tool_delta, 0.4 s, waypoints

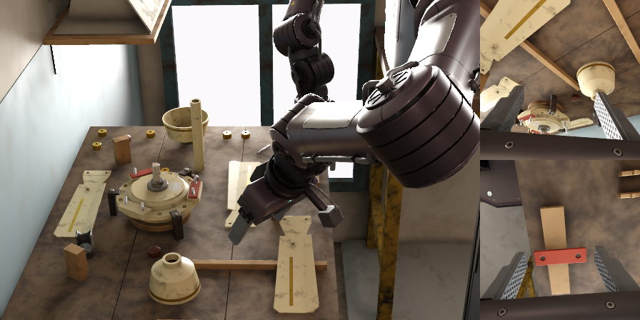R 121 838 1413, 0 100 0, -100 0 5, 76. L 5 714 1022, -33 87 37, -74 0 -67, 80. Base. Camera 861, -2 50 86, 100 3 0

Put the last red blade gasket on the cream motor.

R500500500500500500470 L500500500 B500500500
